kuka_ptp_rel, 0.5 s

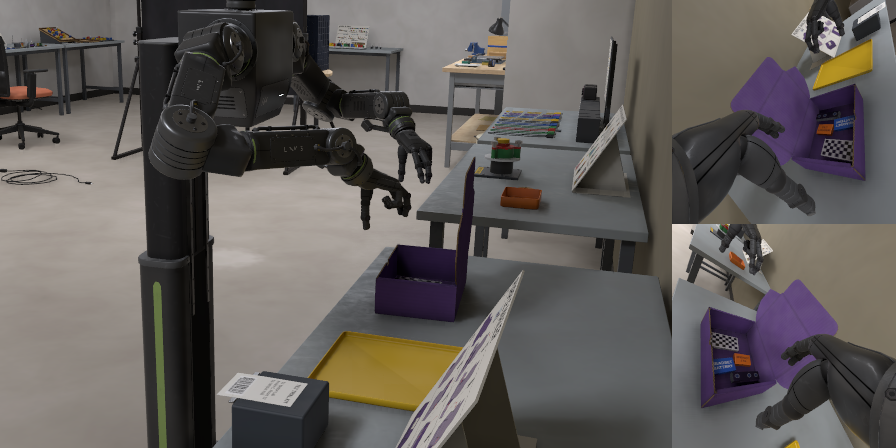R joints 16 68 -41 131 48 -39 13, 408 -170 1041, 15 14 -98, 70 69 21, 73, tips 13 -3 105, 20 82 106, 5 83 105, -9 34 56, -18 32 50. L joints 7 59 -25 130 57 -50 -2, 413 170 1048, 12 -14 -98, -66 73 -18, 81, tips 13 11 103, 20 -89 104, 5 -89 105, -8 -34 55, -18 -33 50. Torso joints 888. Base. Camera 672 -1698 1458, -22 94 -27, 97 24 2

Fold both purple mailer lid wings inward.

R: PTP_REL {A1 -0.59, A2 -2.45, A3 3.60, A4 -2.81, A5 -0.52, A6 -1.41, A7 9.68}
R: GRIP(52.9)
R: SET_thumb({thumb_x 0.2, thumb_y 12.6, thumb_z 0.1})
R: SET_index({index_x -0.1, index_y -11.4, index_z 0.0})
R: SET_middle({middle_x 0.0, middle_y -13.2, middle_z -0.5})
L: PTP_REL {A1 -0.29, A2 -3.32, A3 3.06, A4 -2.56, A5 -2.48, A6 -0.79, A7 9.94}
L: GRIP(65.1)
L: SET_thumb({thumb_x 0.0, thumb_y -12.1, thumb_z 1.2})
L: SET_index({index_x -0.1, index_y 14.8, index_z 1.3})
L: SET_middle({middle_x 0.5, middle_y 12.4, middle_z 0.1})
